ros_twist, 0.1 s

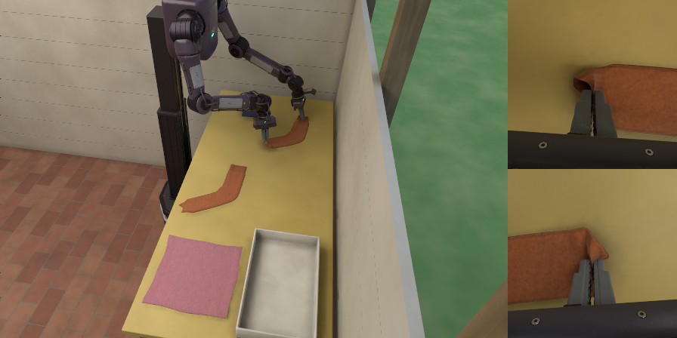R 413 -93 31, 13 -25 -96, -89 -45 -1, 3. L 590 160 31, 29 -3 -96, -11 -99 0, 2. Base. Camera 564 -1678 1280, -10 73 -68, 99 16 3

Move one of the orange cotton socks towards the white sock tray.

right_twist: {linear: {x: -0.049, y: 0.026, z: 0.201}, angular: {x: 0.00, y: 0.00, z: 0.00}}
right_gripper: {position: 0.000}
left_twist: {linear: {x: -0.053, y: 0.021, z: 0.199}, angular: {x: 0.00, y: 0.00, z: 0.00}}
left_gripper: {position: 0.000}
cmd_vel: {linear: {x: 0.000, y: 0.000}, angular: {z: 0.00}}
